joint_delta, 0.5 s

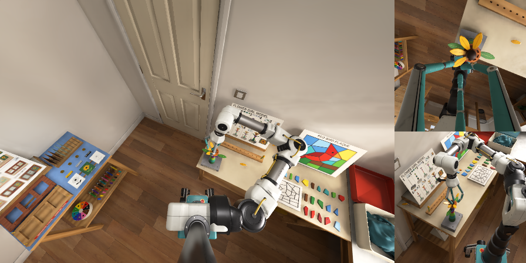R joints 93 47 -80 115 -76 94 14, 378 -91 335, -10 14 -99, -56 -82 -5, 24, tips 0 -24 199, 6 4 196, -21 12 200. Torso joints 418. Base. Camera 51 -7 1156, 49 1 -87, 2 -100 0

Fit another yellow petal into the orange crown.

R500497499498500500501501t500500500i500500500m501499500 B500501549
